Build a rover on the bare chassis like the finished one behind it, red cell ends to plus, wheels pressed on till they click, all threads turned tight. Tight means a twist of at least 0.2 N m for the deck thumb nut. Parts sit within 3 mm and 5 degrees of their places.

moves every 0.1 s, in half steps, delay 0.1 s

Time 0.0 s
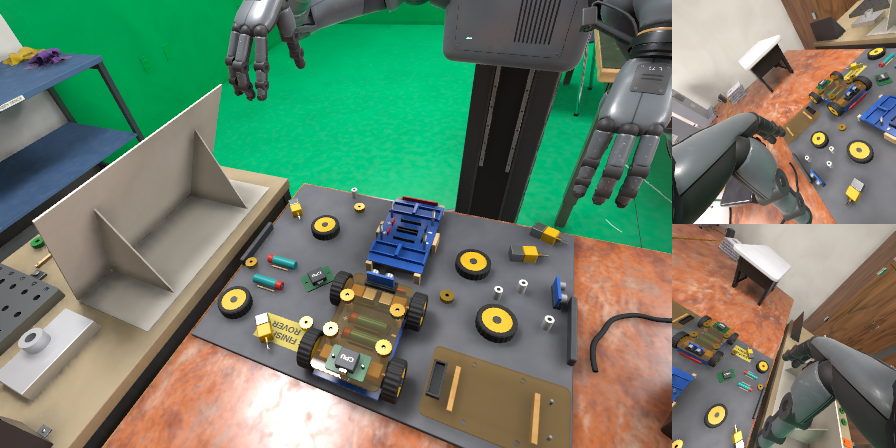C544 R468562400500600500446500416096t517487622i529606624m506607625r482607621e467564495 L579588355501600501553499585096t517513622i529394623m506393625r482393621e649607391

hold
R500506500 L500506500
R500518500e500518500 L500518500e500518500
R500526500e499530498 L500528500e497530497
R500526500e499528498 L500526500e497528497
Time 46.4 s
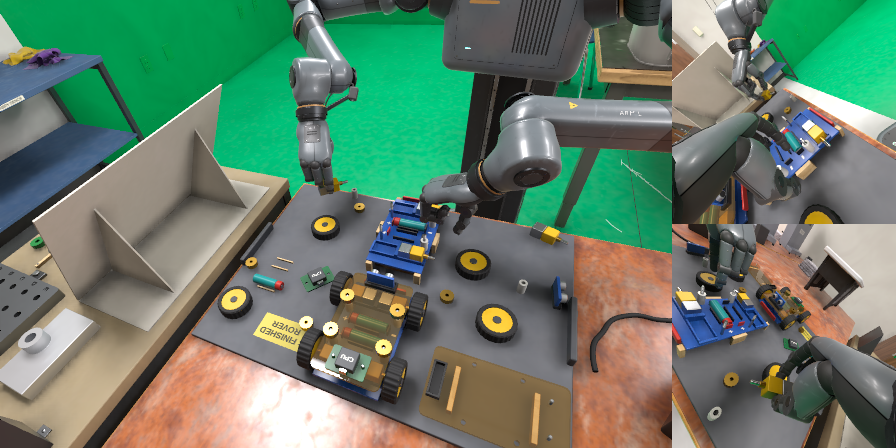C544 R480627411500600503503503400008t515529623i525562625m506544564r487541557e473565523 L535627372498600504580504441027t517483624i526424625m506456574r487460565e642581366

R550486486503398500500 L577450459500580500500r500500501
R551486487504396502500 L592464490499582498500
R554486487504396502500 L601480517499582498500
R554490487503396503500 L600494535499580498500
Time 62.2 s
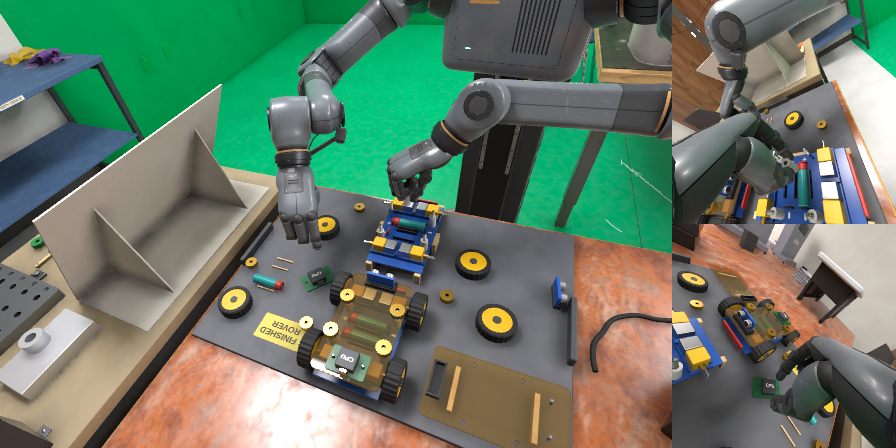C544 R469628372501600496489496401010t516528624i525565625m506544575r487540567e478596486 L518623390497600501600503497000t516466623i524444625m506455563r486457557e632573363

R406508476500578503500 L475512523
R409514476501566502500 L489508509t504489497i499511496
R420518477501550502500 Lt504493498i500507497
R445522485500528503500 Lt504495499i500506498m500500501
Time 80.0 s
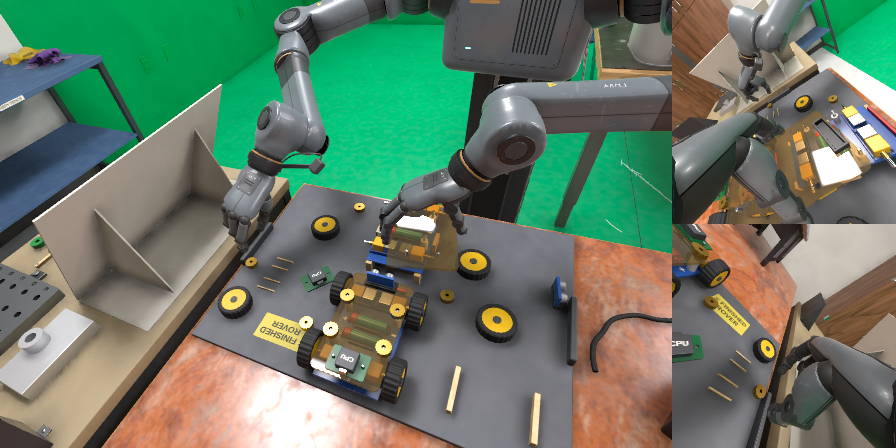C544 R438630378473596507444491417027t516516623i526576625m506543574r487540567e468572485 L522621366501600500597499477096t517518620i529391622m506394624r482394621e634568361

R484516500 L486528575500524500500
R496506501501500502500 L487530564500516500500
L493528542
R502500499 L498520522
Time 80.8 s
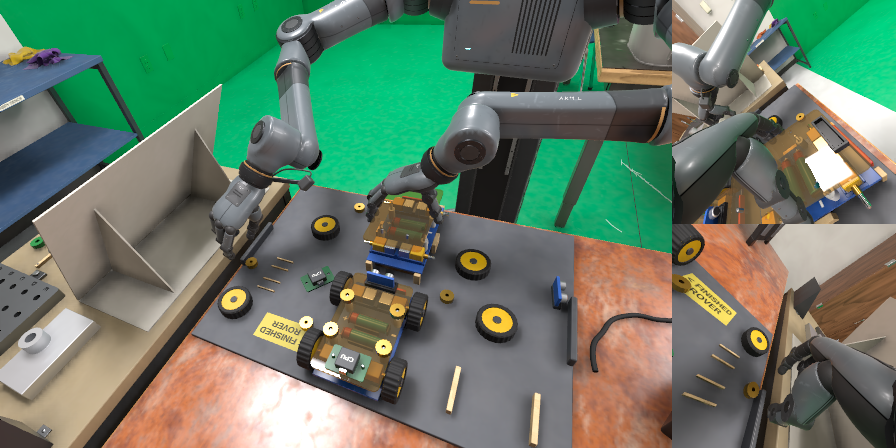C544 R433633378472595510439490421027t516516623i526576625m506543574r487540567e469575482 L518630385501600500591499459096t517518620i529391622m506394624r482394621e628573362

hold
hold
hold
L501498502
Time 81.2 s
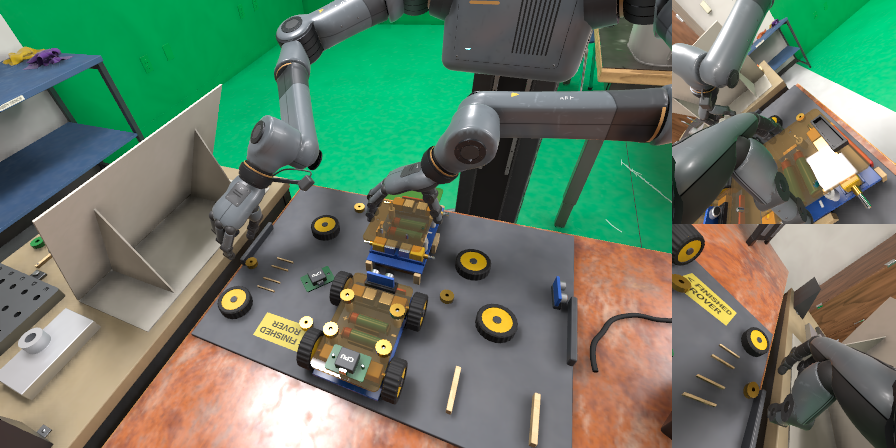C544 R433633378472595510439490421027t516516623i526576625m506543574r487540567e469575482 L519630385501600500591499459096t517516621i529390622m506393624r482393621e628573362

hold
L501498502i500508503m500503501r501507502
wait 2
R503512497t501505500i500495500e501500494 L504500499504502502500
R508528494e504506492 L509502498508502504500
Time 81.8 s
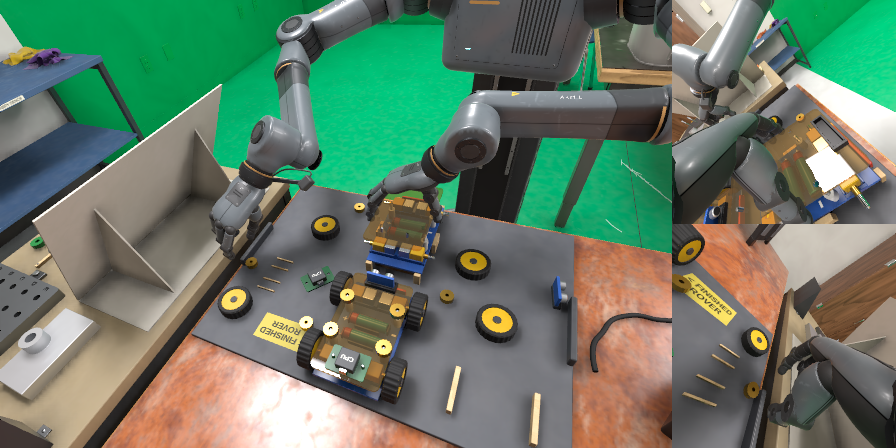C544 R433633378472595510439490421027t516516623i526576625m506543574r487540567e469575482 L519630385501600500591499459096t517516621i529390622m506393625r482393621e628573362

R511542491t500505500i499494500 L506506498
R511550491t500504500i499494500 L502512499
R507544497t500503500i500494500 L500514500
R503528500t500503500i499494500 L500514500
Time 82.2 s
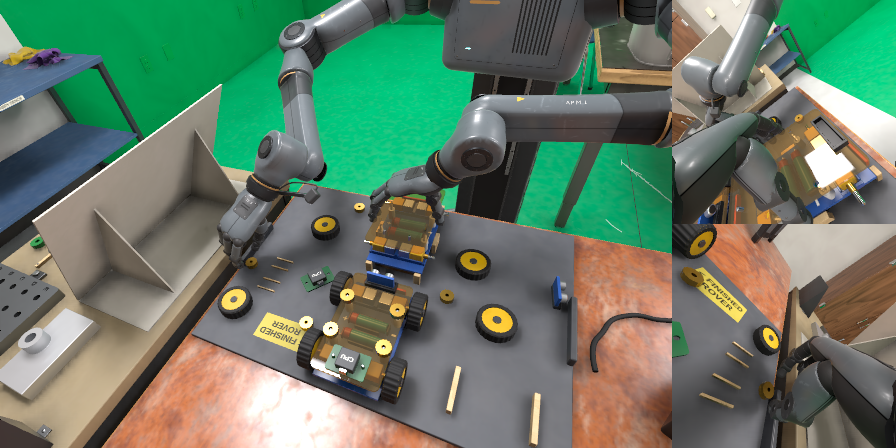C544 R435641377472595510439490421019t517522623i526570625m506543574r487540567e470578479 L520631385499600504591502458096t517516621i529390622m506393625r482393621e630574363

R500512500t500504500i499494500 L500514500
Rt500504500i500494500 L501516502
Rt500504500i499494500 L500518500
Rt501501500i500497499 L500514500
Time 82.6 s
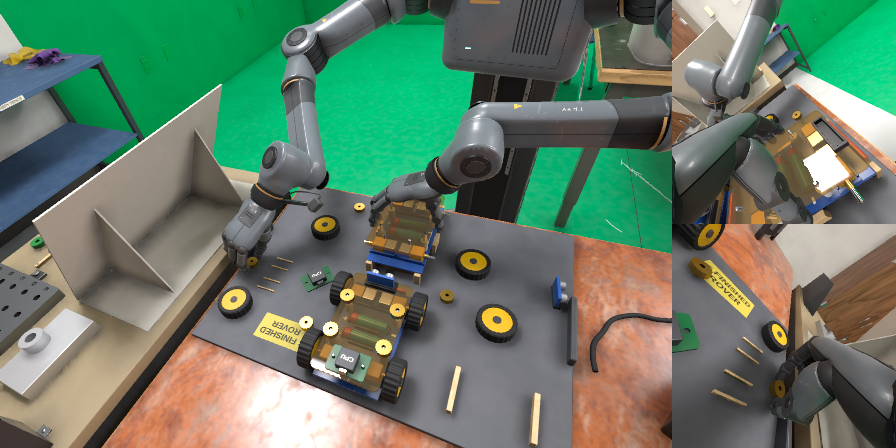C544 R435645376472595510439490421012t517525624i525563625m506543574r487540567e471580479 L520634385499600504591502458096t517516621i529391622m506393625r482393621e629575363

Rt501506499i500494498m500500499r500500499 L498506501
Rt501510497i499491496m500500497r500500497
Rt501511497i499490496 L500500500500500500500
Rt501510498i499491497m500500497r500500497
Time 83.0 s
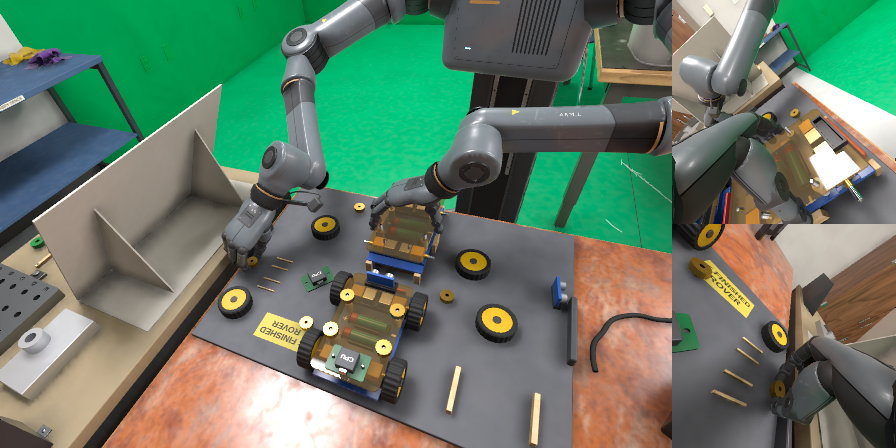C544 R435645376472595510439490421011t516526623i525561625m506543573r487540565e471580479 L520636385500600504591502458096t517516621i529390622m506393625r482393621e629576363

Rt501505500i499494499m500500497r500500497 L500502500t499493502i500506502m500502500r501505501
Rt502506500m500500497r500500497 Lt500498501i500502501m500501500r500502501
R501498502t502506499m500500497r500500497 Lt500501500i500499500m500499500r500499500
R504488499500496500500m500500497r500501498 L500502500t500500499i500499499m500498499r500498499
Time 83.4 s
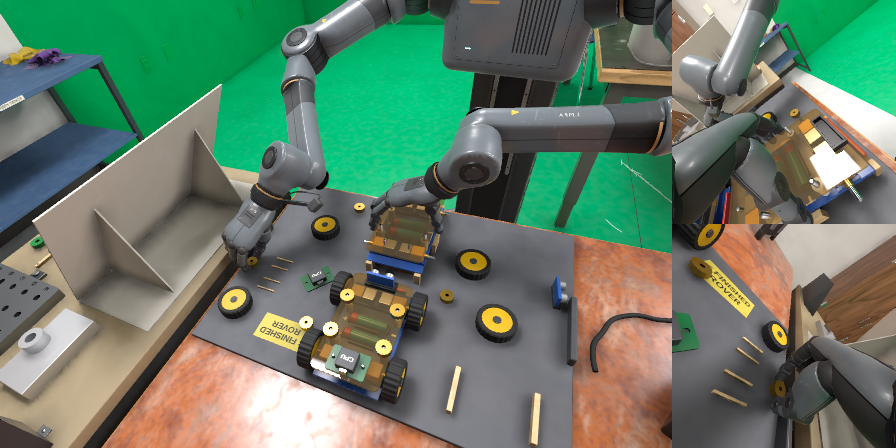C544 R435645376472595510439490421010t516526624i525561625m506544569r487540562e471580479 L520636385500600504591502458096t517517620i529390622m506393625r482393621e629576363

R515474496500490500500 Lt500500499i500498499m500497499r500498499
R544460491500472500500 Lt500500499i500497498m500497498r500497498
R574456487500454500500 Lt500505497i501493495m500493496r499493496
R592456493500434500500i499492497m500501499r500501499e484458541 Lt500508496i501488491m500491494r499491494
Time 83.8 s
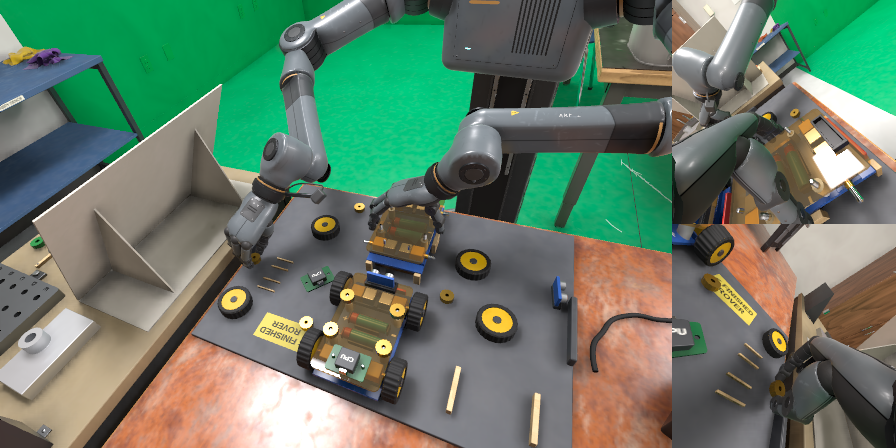C544 R439640375471595507448490415010t517526624i525562626m506544567r487541560e470578481 L520637385499600504591502458096t517519619i530389621m506391624r482391620e629577364

R602460503500420500500t500508498i499491497r500501498e484448547 L500498500t500505498i501488491
R602466513500412500500t501509498i499490496m500501498e485438545 L500486500i500497496
R597472519502410499500t501511497i499489496r500501498 L502472499500498500500i500502501
R583478523500418497500t502512497i499488496m500500498 L510464487500488500500i500504503
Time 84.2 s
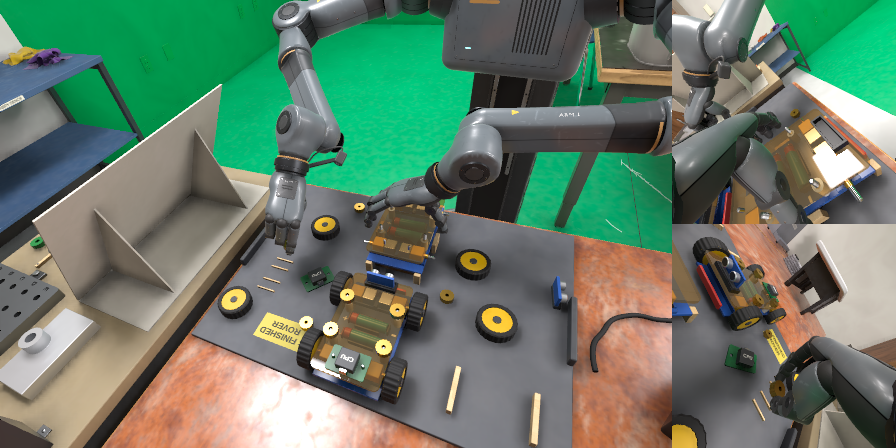C544 R460632375471595490500490401011t516526623i525561625m506545565r487542558e467567490 L520636385499600504591502458096t517524616i531379614m506382618r481382614e629576363

R570482523500430497500t502514497i499487496 L520462477500480500500
R563484524502434499500 L528466467499472498500
R561486525502436499500i499487495 L531474459499460498500
R564488528502436499500e500492500 L535482454499452498500i500501500
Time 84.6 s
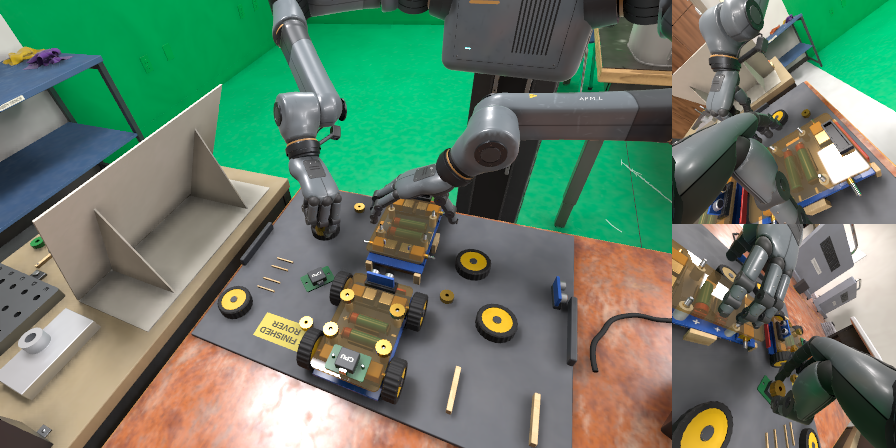C544 R477628379481595477552490415010t516527623i525561625m506545564r486543557e466553493 L523628381499600504596502471096t517525616i530382617m506382618r481382614e635573363

R569488532502434499500e500520503 L540486450499444498500
R585488542500424497500e500522497 L545488444497434497500
R594488547500422497500 L550492437497430497500
R594492547502434499500 L550500434497436497500
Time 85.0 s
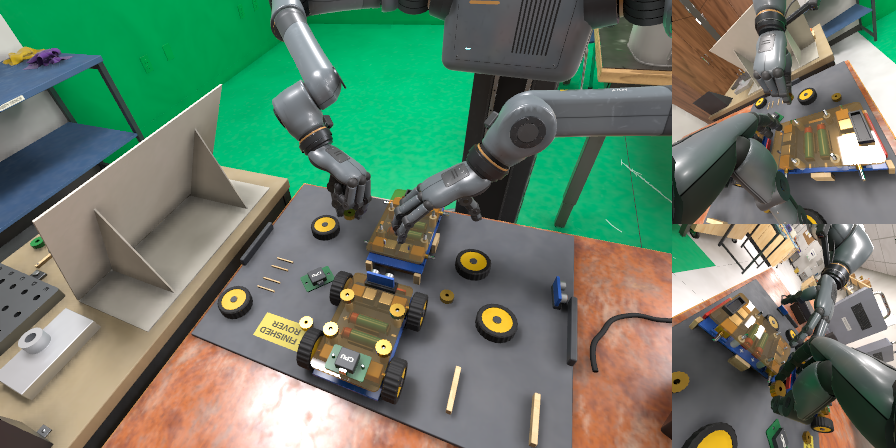C544 R492625386494595470587490451010t515527623i525561625m506545564r486543557e466554493 L532625369500600502599500513096t517525616i530383617m506382618r481382614e646572364

R583502543502452499500 L545512444499450498500
R555510530502474499500 L528518465499472498500
R531512519t503512497i499488496 L512520483499490498500
R512508508t503508498i499492497
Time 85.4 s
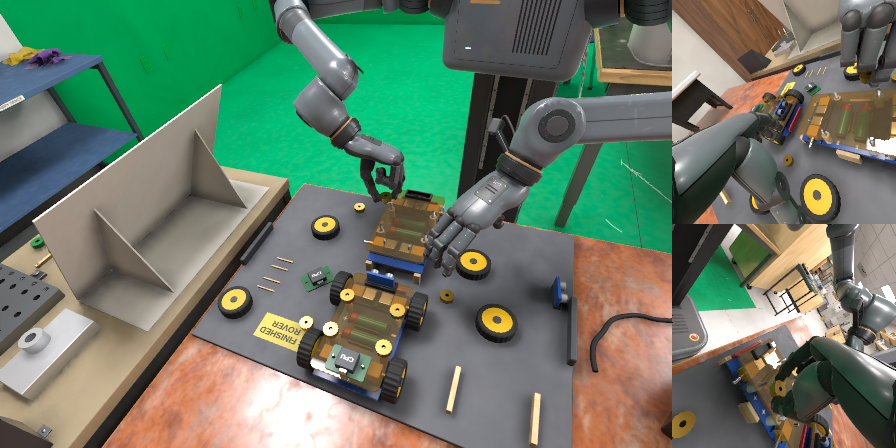C544 R510625395505595470598490485010t515527623i525561625m506545564r486543557e466557492 L541626358500600500588500548096t517525616i530383617m506382618r481382614e653574366

Rt503506499i500494498 L500504500500500500500
Rm500500501r500500501
Rm500500502
Rt501506499r500499501
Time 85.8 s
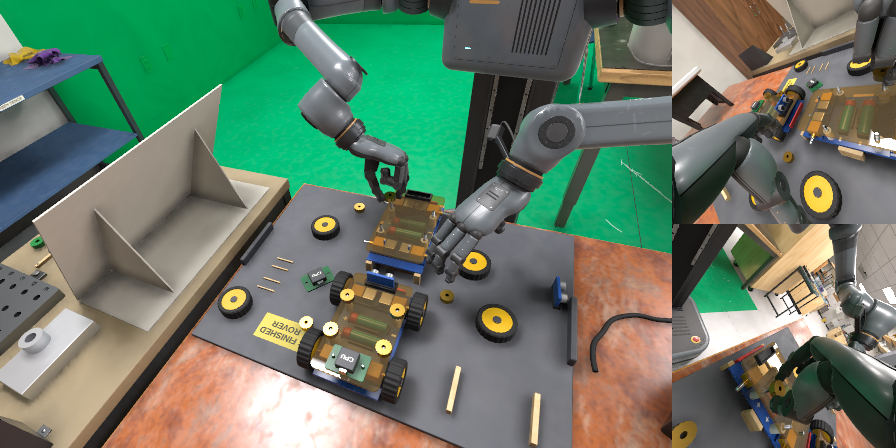C544 R511626396506595470598489486011t517526624i525561625m506545564r486543557e466557492 L541628357501600500587499549096t517525616i530383617m506382618r481382614e654575367

Lt500498501i500502502m500511503r500504502
Lt500494503i499506504m500538499r503527505
Lt500491505i499509506m500563479r506566487
Lt500490505i499510506m500560460r505569462
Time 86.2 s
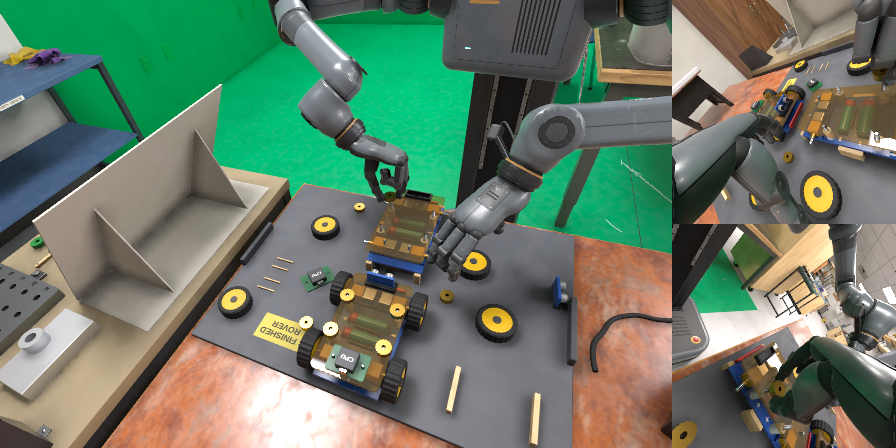C544 R511626396506595470598489485011t517526624i525561625m506545565r487542558e466557492 L541628357501600500587499549096t517522618i530387619m506406619r482398618e654575367

Lr503549452
Lm500513476r501517468
hold
Lm500502494r500501494
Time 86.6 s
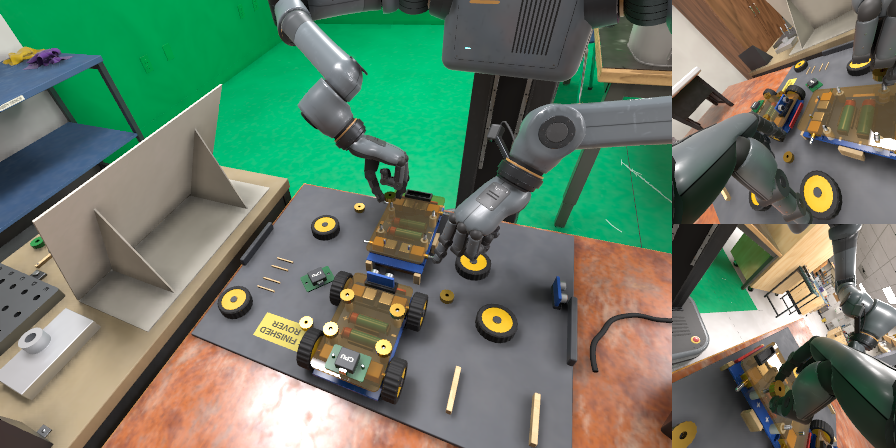C544 R511626396506595470598489485011t517526624i525561625m506545565r487542558e466557492 L541628357501600500587499549071t517513622i529397624m506455579r487460573e654575367

L499496498500498500500t500497501i500503500r500499494
L497490493500492500500t500491502i499509501m500500499
L491490482500482500500t500489501i499510500e485496494
L482500465500460503500t500489501i499507499
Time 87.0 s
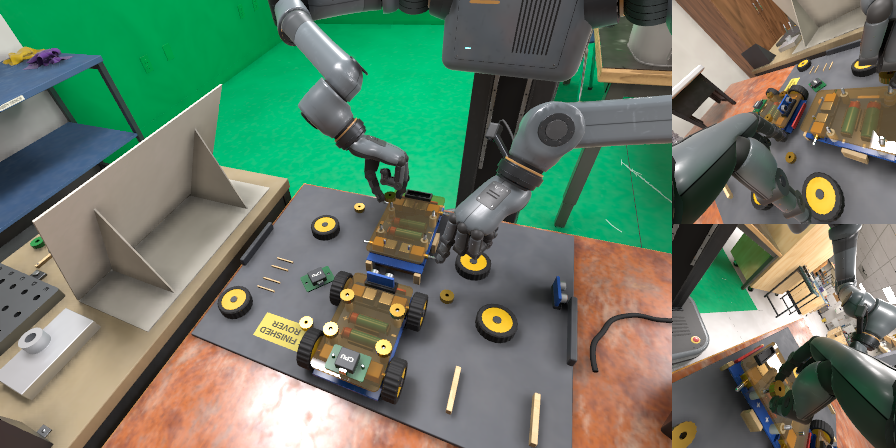C544 R511626396506595470598489486011t517526624i525561625m506545565r487542558e466557492 L541626356501600500585499553060t517508623i528405627m506456575r487460567e653575366

L478514453498440504500t500489500
Rt500507498r500500501 L478528453497432503500t500488500i500505499
L482534461497438503500t500488500i499510500
L487532474497458503500t500489500i499511500
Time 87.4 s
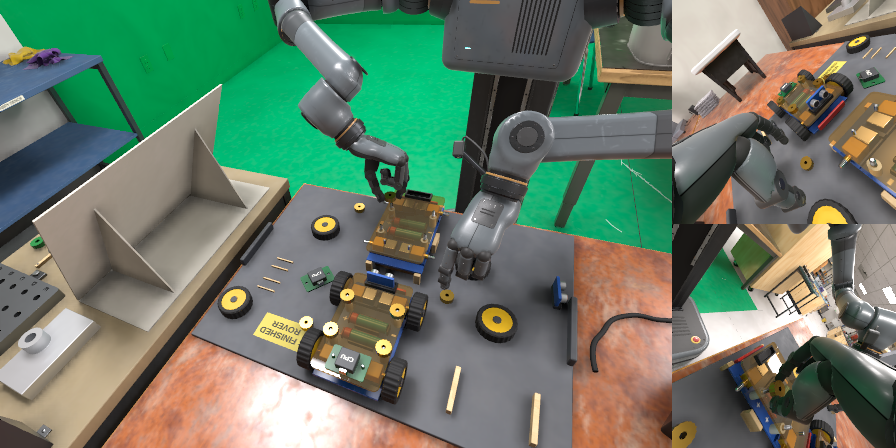C544 R511626396506595470598489485011t517526623i525561625m506545565r487542558e466557492 L536630347499600499555502583043t517493624i527412625m506456575r487459566e644580366

L494524487497480500500t500501500i500501500
L499512496t500496500i500503500m500500499
L500504500498498501500t500501500i500503500
Lt500498500
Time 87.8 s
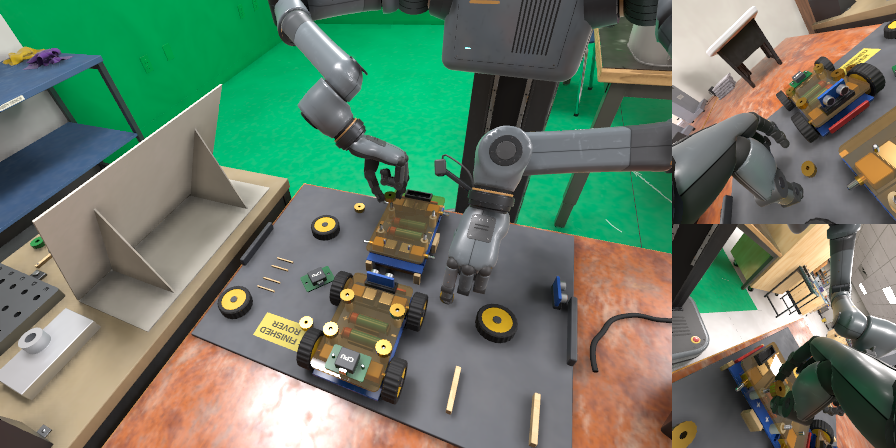C544 R511626396506595470598489485011t516526623i525561625m506545565r487542559e466557492 L535634344499600497543503590034t517488624i527419625m506456575r487459566e638585367

L500500500500500500500t500497500i500503500
L500498500t500496499i500505499
L498502501t500499500i500504500m500500501
L495512504t500496500i500506500
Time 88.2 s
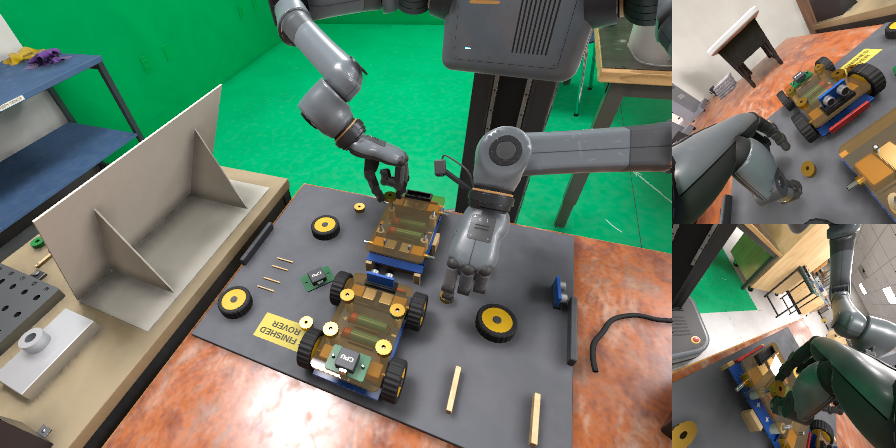C544 R511626396506595470598489485011t516526623i525561625m506545565r487542559e466557492 L535634344498600497543503590027t517484623i526425625m506456574r487459566e638585367

L491526505t500496500i500505500e491506502
L488540504i500506500e487510503
L488544504t500496500i500506500
L494538505t500496500i500505500
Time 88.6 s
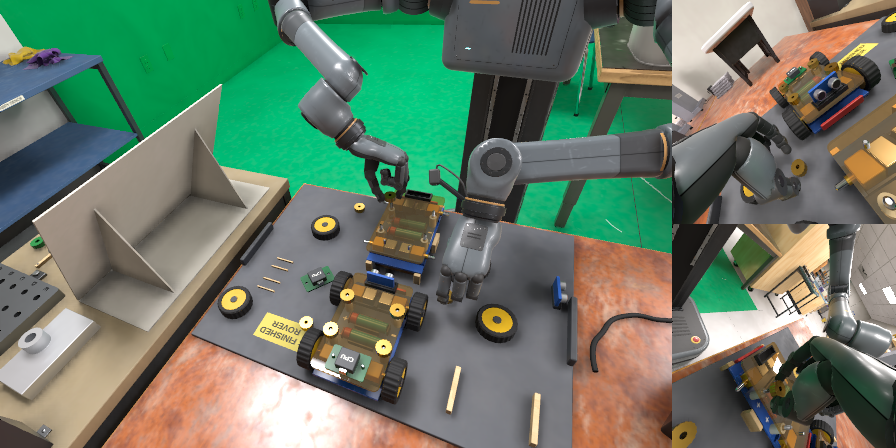C544 R511626396506595470598489485011t516526623i525561625m506545565r487542559e466557492 L533641345499600497543503590021t517481623i526431625m506456575r487459566e636587368

L498524504i499506500
L501512502t499496500i499506500
Lt499496500i499506500
Lt499495500i499506500
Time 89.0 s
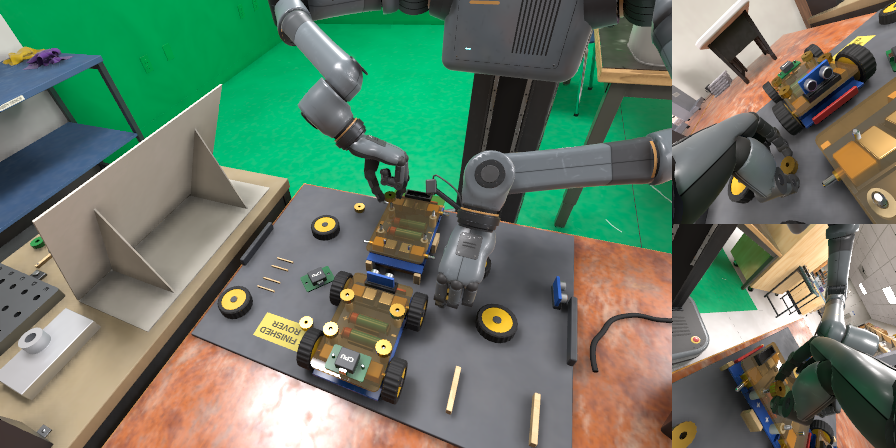C544 R511626396506595470598489485011t516526623i525561625m506545565r487542559e466557492 L533645345498600497543503590014t517477624i525438625m506456575r487459566e635589369

Lt500499500i500502500
Lt501495499i500506498m500500499
Lt501490498i499510496m500500497r500500497
L500498500t502486497i499513495
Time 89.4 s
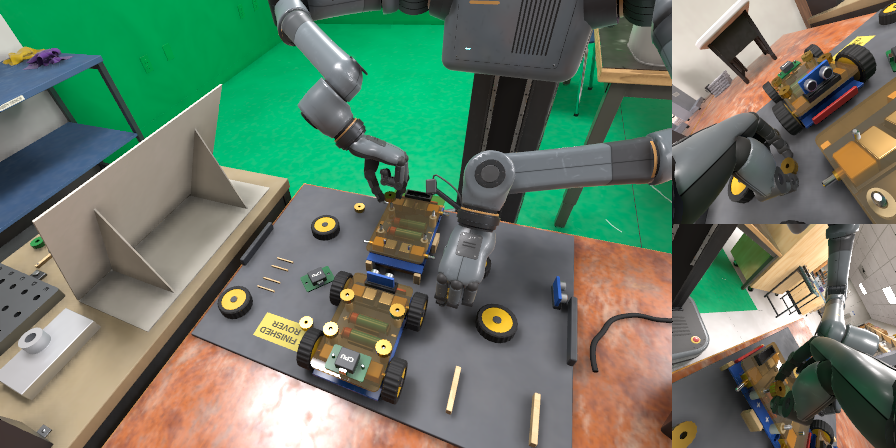C544 R511626396506595470598489485011t516526623i525561625m506545565r487542559e466557492 L533645345498600497543503590011t516476624i525440625m506456575r487459566e635589369

L500486500500504500500m500500497r500500497
L498470501500510500500t503485496i499513495m500500497r500500497
L496452514500528500500m500500497r500500497
L494440528500548500500t503486497m500500497
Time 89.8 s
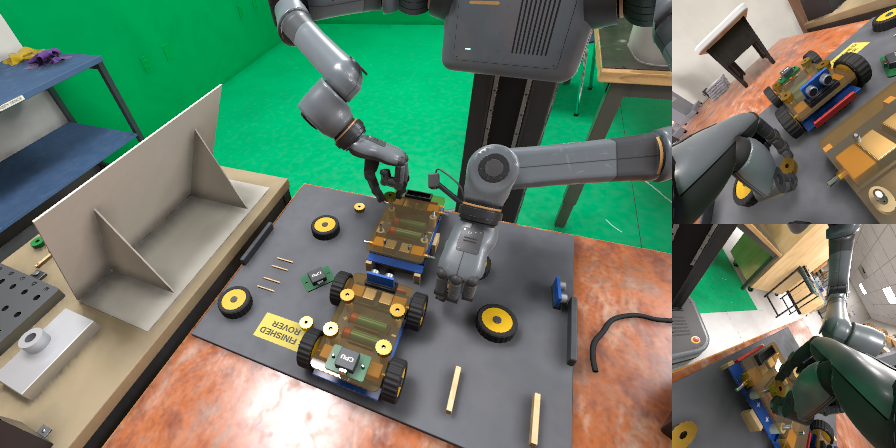C544 R511626396506595470598489485011t516526623i525561625m506545565r487542559e466557492 L532641346498600498548503588009t515474623i525441625m506456571r487459562e636588368

L490438542500566500500m500500497r500500497e533450484
L487444551500576500500e530444483
L486454560501580502500t504486497m500500497r500499497
L483462565503578500500
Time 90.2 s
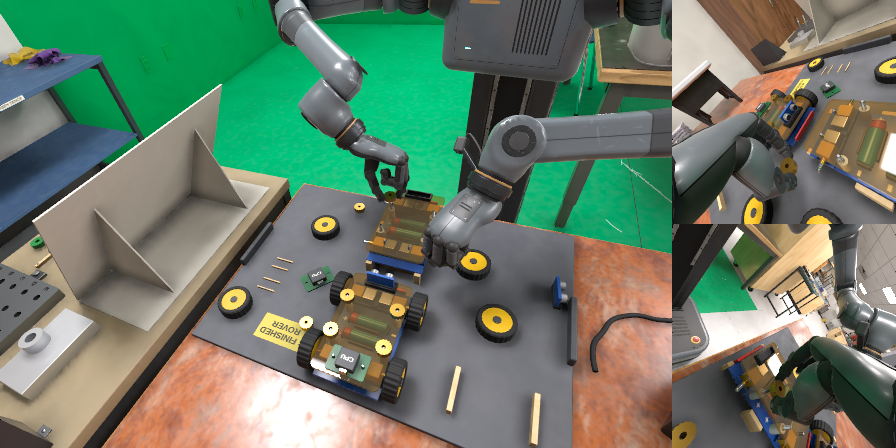C544 R511626396506595470598489486011t516526623i525561625m506545565r487542559e466557492 L530629355497600498584503554009t515474623i525441625m506456568r487459559e642578365

L481472566502568499500m500500497
L483488562500552500500r500499499
L489506544501532502500
L495514522503514500500
